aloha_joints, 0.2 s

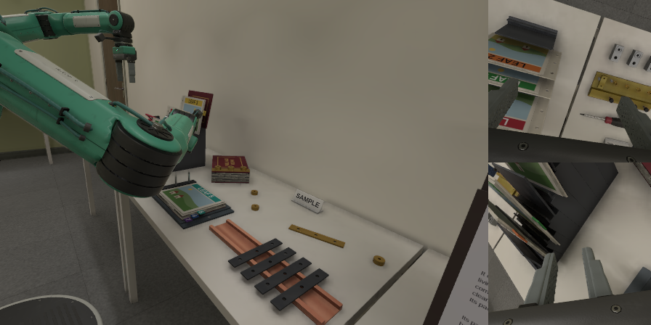R joints 43 52 -61 111 -101 37 11, 579 -128 138, 36 73 -58, 62 -65 -43, 28. L joints 111 44 -99 108 106 -91 62, 543 197 363, 0 0 -100, 0 100 0, 110. Torso joints 692. Base. Camera 97 -930 395, 69 66 -31, 71 -71 6
[1.943, 0.776, -1.723, 1.880, 1.854, -1.597, 1.087, 1.00, 0.759, 0.914, -1.063, 1.930, -1.766, 0.652, 0.189, 0.26, 0.692, 0.000, 0.000, 0.000]

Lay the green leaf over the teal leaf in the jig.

[1.943, 0.776, -1.723, 1.880, 1.854, -1.597, 1.087, 1.00, 0.691, 0.880, -0.999, 1.853, -1.430, 0.564, -0.302, 0.22, 0.692, 0.000, 0.000, 0.000]
